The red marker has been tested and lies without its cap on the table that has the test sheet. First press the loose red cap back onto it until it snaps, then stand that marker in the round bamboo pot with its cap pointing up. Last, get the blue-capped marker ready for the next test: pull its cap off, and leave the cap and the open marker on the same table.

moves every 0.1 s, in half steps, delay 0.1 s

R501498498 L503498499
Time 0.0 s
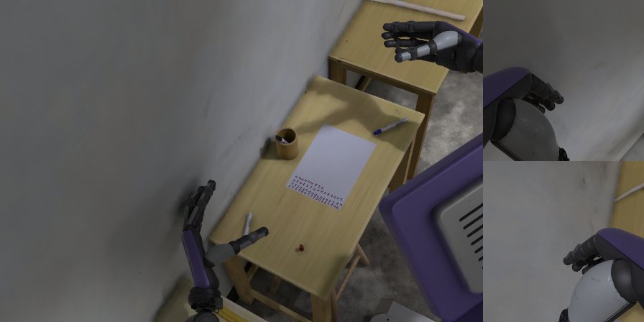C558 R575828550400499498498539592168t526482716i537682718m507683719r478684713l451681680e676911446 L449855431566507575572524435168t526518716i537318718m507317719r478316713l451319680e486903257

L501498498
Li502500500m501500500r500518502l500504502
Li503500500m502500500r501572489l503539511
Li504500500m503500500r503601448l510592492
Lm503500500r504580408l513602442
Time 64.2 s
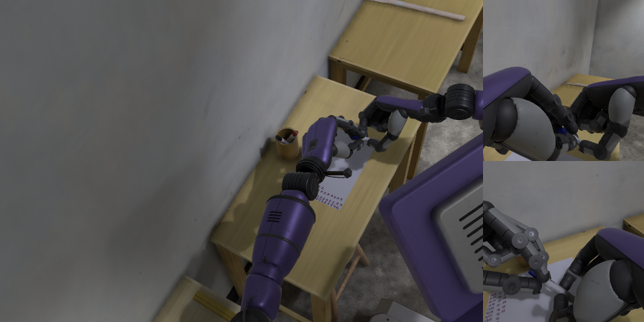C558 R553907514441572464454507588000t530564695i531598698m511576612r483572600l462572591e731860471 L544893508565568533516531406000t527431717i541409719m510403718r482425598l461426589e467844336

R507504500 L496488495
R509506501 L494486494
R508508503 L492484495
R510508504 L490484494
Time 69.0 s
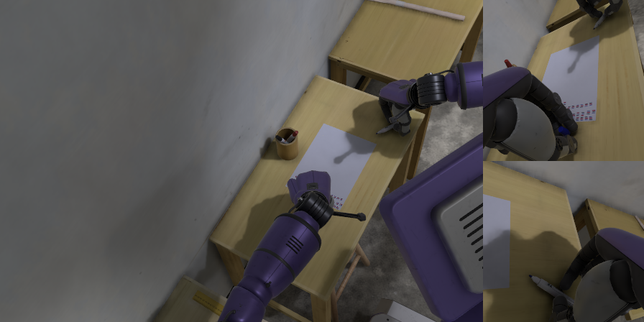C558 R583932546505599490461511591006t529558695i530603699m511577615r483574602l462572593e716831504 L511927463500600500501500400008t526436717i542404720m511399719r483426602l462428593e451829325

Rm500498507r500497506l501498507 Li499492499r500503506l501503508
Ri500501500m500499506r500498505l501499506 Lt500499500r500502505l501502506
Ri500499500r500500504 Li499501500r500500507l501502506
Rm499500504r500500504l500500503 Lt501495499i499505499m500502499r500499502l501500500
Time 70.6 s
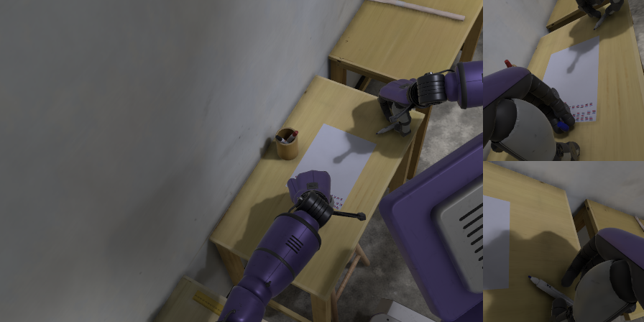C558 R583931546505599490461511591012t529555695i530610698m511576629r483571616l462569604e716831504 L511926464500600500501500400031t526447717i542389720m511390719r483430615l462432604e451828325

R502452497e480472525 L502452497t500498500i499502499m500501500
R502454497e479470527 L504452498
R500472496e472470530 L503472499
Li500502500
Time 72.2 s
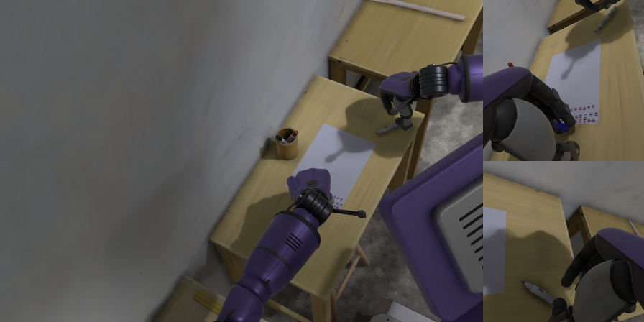C558 R583922546505599490461511591012t529555695i530610698m511576629r483571616l462569604e717831503 L510924463500600500501500400029t526446718i542391720m511391719r483430616l463432604e451827325

L504508498i500500499
Lm501500500
L501502498
hold
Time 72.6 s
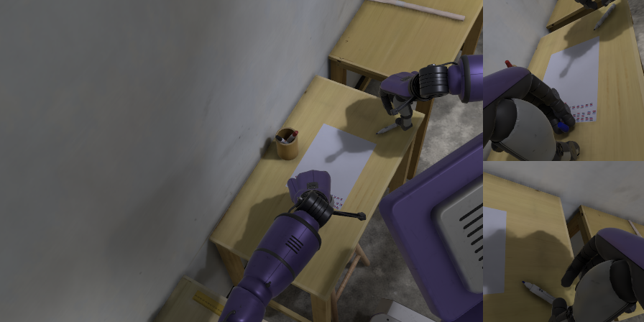C558 R583922546505599490461511591012t529555695i530610698m511576629r483571616l462569604e717831503 L511926463500600500501500400029t526446718i542391719m511391719r483430616l463432604e451829324

Lm500500501
hold
Li500499500
Lt500509502i500488503m499504498
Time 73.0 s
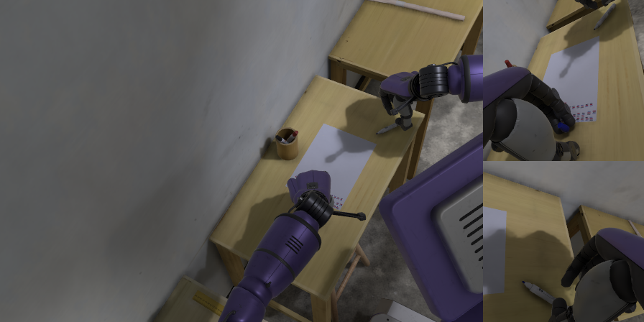C558 R583922546505599490461511591012t529555695i530610698m511576629r483571616l462569604e717831503 L510926464500600500501500400029t526446718i542391719m511391719r483430616l463432604e451829324

Lt499530504i495464505m498522473
Lt500551503i491448502m498534441
Lt501554498i488451497m500520430
Lt501537495i490466493m502508451
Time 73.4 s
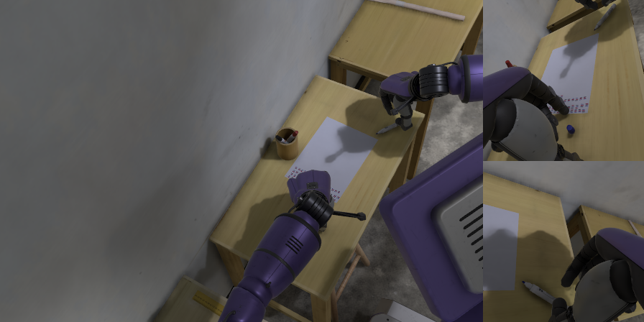C558 R583922546505599490461511591012t529555695i530610698m511576629r483571616l462569604e717831503 L510926463500600501501501400081t526490722i535342724m509423670r483430616l463432604e451829324

Lt500521495
Lm501501490
Lm500499493
hold
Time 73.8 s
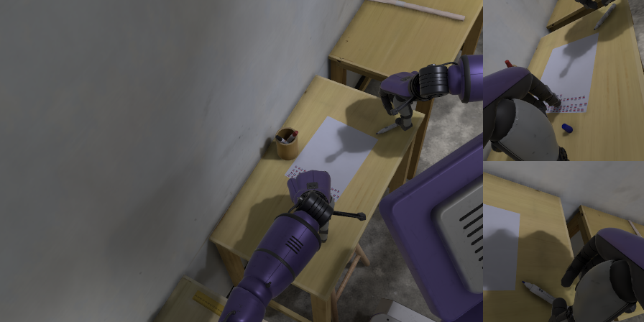C558 R583922546505599490461511591012t529555695i530610698m511576629r483571616l462569604e717831503 L510926464500600501501501400119t526518716i527320718m511425633r483430616l463432604e451829324

L502496497m500499499
R500494496 L502492497
R500490496 L501488498
R502486497 L503486499
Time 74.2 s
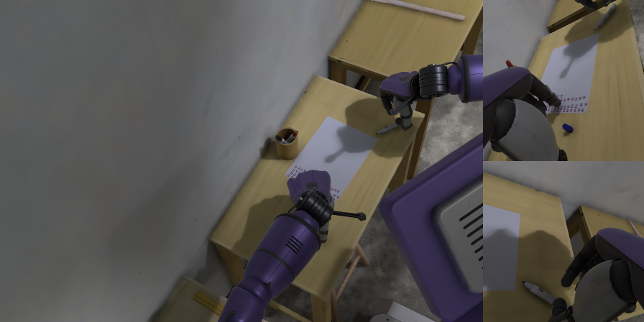C558 R583921546505599490461511591012t529555695i530610698m511576629r483571616l462569604e717831503 L510925463500600501501501400121t526519716i527320718m511424630r483430616l463432604e451829324

R502488497 L503486499
R502486497 L504482498e500488507
R499484497 L504480498
R500480496 L501474498
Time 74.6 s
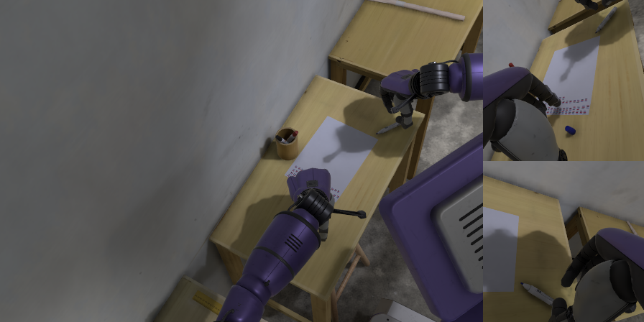C558 R583919546504599490461511591012t529555695i530610698m511576629r483571616l462569604e718831503 L511922463500600501501501400121t526519716i527320718m511424630r483430616l463432604e451827325

R502480497 L501472498
R501478498502500501500 L500470493502500501500
R501476503503500502500 L500470488504500500500
R500474504505500503500 L501468484506500501500
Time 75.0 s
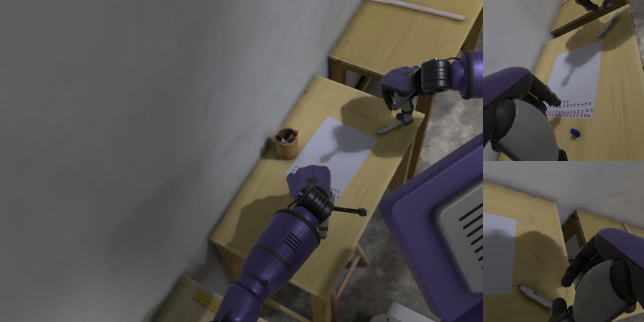C558 R583915547504600491461510592012t529555695i530610698m511576629r483571616l462569604e718832502 L510916463500600502501502400121t526519716i527320718m511424630r483430616l463432604e449824324

R500474504506500501500 L498470480508500503500
R500474504506498501500e481470526 L499472478509500501500
R499472506508498503500e484474523 L499474476509500501500
R500472504507500504500e486478519 L499474476509502501500
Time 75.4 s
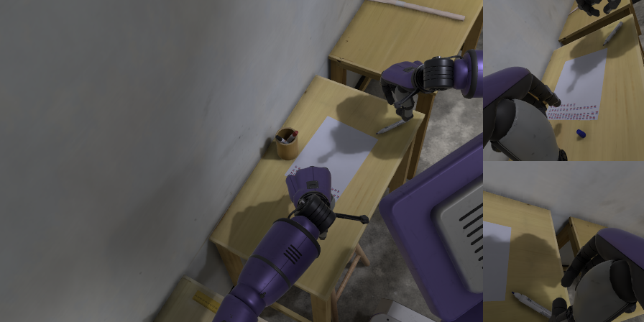C558 R582909549502600496461505592012t529555695i530610698m511576629r483571616l462569604e719834501 L509910460498600510502510400121t526519716i527320718m511424630r483430616l463432604e446824318

R501474506507500504500 L501474475510502504500
R500474507508500503500 L500476474510500504500
R499474506508500503500 L500476474511500502500e484506464
R499472506507500504500 L499476476509502501500
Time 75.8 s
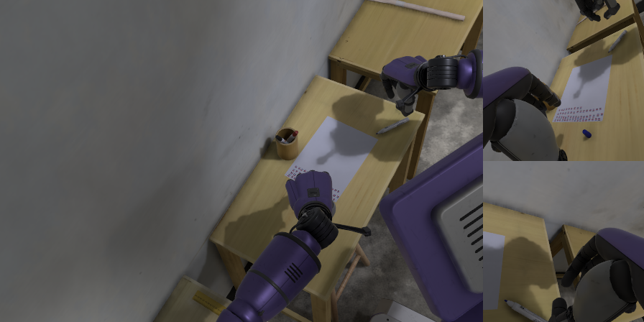C558 R582904551499600502461498592012t529555695i530610698m511576629r483571616l462569604e721835499 L509904455496598519502519402121t526519716i527320718m511424630r483430616l463432604e442826310

R500474507507500504500 L497476475508502503500
R500474507508500503500 L499476476508500503500
R500474507508498503500 L499478476509500501500
R499472506507498504500 L499480478509500501500
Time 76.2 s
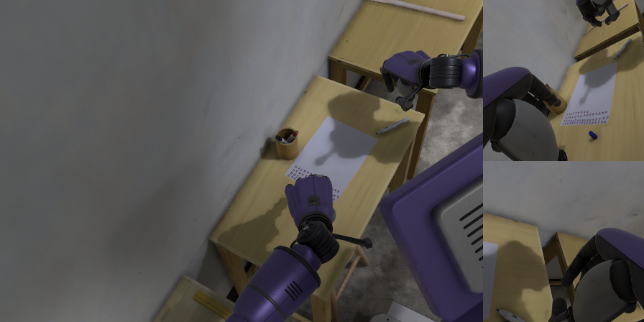C558 R581898553497600507461492592012t529555695i530610698m511576629r483571616l462569604e722837497 L508898451495596527501527404121t526519716i527320718m511424630r483430616l463432604e439828301

R501474506507500504500 L499480478508500503500
R500474507508500503500 L500480481508502503500
R501478506506500501500e483472527 L499484483506502501500
R499486502503500502500 L500492488503500502500
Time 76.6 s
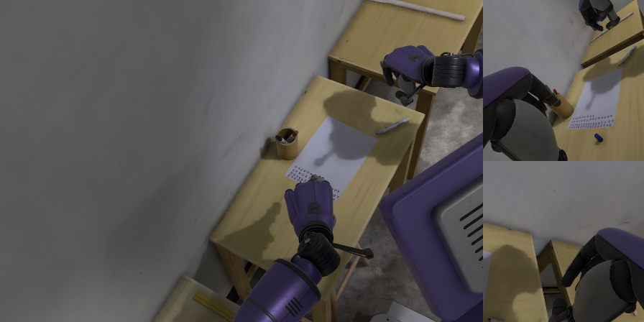C558 R581893556495599513461486591012t529555695i530610698m511576629r483571616l462569604e722839495 L507893447494594534500534406121t526519716i527320718m511424630r483430616l463432604e437831294

R500494500
hold
hold
hold
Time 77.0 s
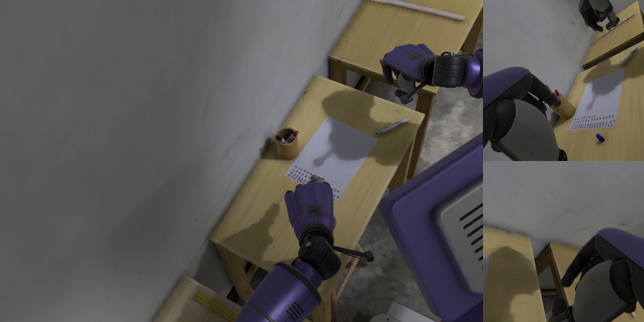C558 R581892556494599514461485591012t529555695i530610698m511576629r483571616l462569604e723838495 L507893446493593535500535406121t526519716i527320718m511424630r483430616l463432604e437832292

hold
L503500499
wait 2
L502500497
hold
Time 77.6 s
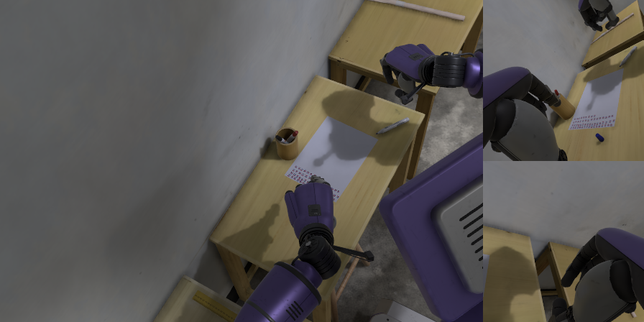C558 R581892556494599514461485591012t529555695i530610698m511576629r483571616l462569604e723838495 L507893446493593535500535406121t526519716i527320718m511424630r483430616l463432604e437832293

hold
L503498499
hold
hold
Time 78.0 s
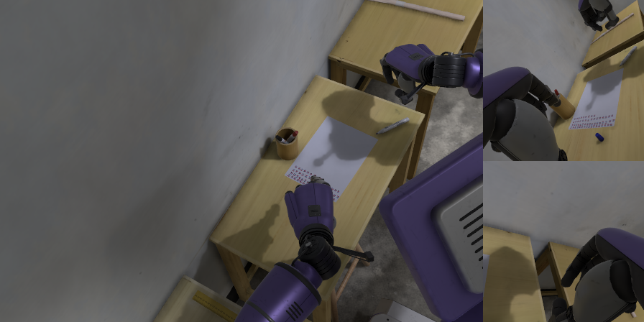C558 R581892556494599514461485591012t529555695i530610698m511576629r483571616l462569604e723838495 L507893446493593535500535406121t526519716i527320718m511424630r483430616l463432604e437832292

hold
Rm499500501r499500500l501500500
hold
hold
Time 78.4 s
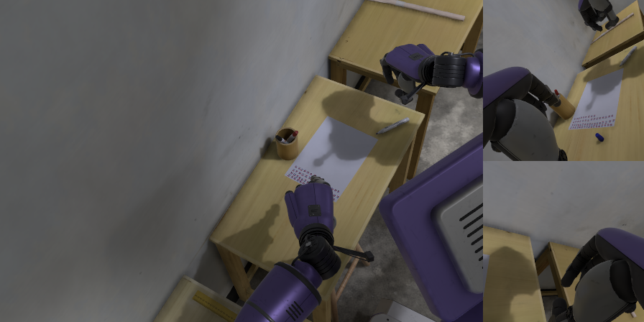C558 R581892556494599514461485591012t529555695i530610698m511576630r482570616l463569604e723838495 L507893446493593535500535406121t526519716i527320718m511424630r483430616l463432604e437832292

Ri500499500
Ri501499500
hold
hold
hold
hold
hold
Ri499500500
hold
hold
hold
hold
Ri500499500
hold
hold
hold
hold
hold
hold
hold
hold
hold
hold
Ri501499500
Rm499500500
hold
hold
hold
hold
hold
hold
hold
hold
hold
hold
hold
hold
hold
Ri499500500
hold
hold
hold
hold
hold
hold
hold
hold
hold
hold
Ri500500499
hold
Ri501500500m499500500
hold
hold
Ri501500500
hold
hold
Ri499500500m501501500
hold
Rm501500500
hold
hold
Ri499500500
Rm501500500
Ri499500500
Ri499500500
Ri499500500
Ri499500500
done
